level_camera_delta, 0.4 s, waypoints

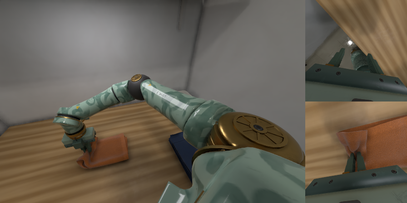R -311 494 295, -1 100 0, 95 1 30, 8. L -421 378 -86, -7 100 6, 59 -1 80, 67. Base. Head -54 36. Camera 1318, 0 58 81, 100 0 0

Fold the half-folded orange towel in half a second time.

R496497499501500497498 B500500500
